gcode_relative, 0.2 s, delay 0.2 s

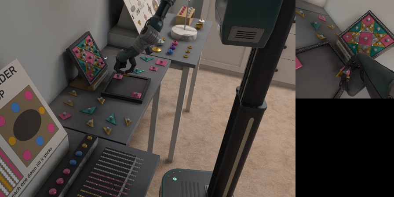R 442 -212 843, 4 2 -100, 98 20 5, 2, tips 18 34 106, 19 57 108, 7 45 64, -10 42 57, -22 41 52. Base. Camera 333 1042 1640, -1 -80 -60, -100 -5 8

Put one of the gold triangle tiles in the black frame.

G91 G1 X0.0 Y0.0 Z0.0 A0.0 B0.0 C0.0 S0.0
